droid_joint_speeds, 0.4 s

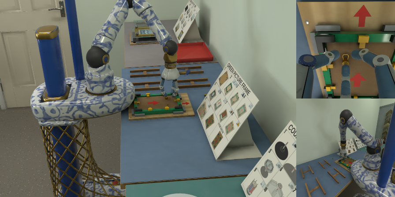R joints -52 41 -59 127 54 44 76, 418 19 58, -1 0 -100, -51 -86 0, 30, tips 0 -22 146, 19 11 147, -22 13 149. Torso joints 588. Base. Camera 217 -1694 901, 4 89 -45, 100 -7 -4

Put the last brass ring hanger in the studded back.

[0.10, 0.43, -0.06, -0.74, 0.04, 0.50, 0.93, 0.80, 0.000, 0.000, 0.000, 0.000, 0.000, 0.000, 0.013, -0.010, -0.012, 0.003, 0.000, 0.000, 0.000]
